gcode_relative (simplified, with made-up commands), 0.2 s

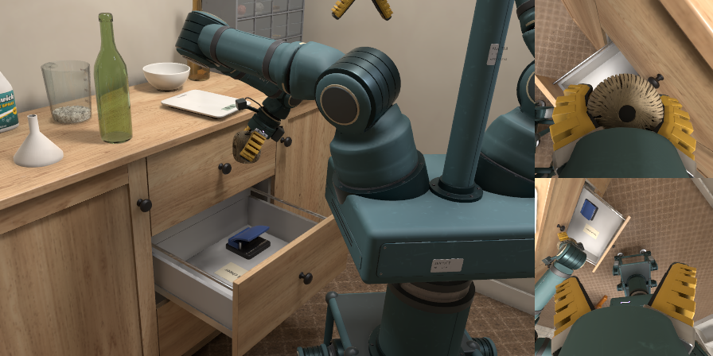R 554 42 750, 0 0 -100, 0 -100 0, 87. L 535 327 410, 2 56 -83, 100 -3 1, 73. Camera -774 430 957, 89 -11 -43, -11 -99 4

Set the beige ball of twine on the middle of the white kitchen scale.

T2 G91 G1 X20.5 Y0.1 Z45.3 A0.0 B0.0 C-5.9 S63.9
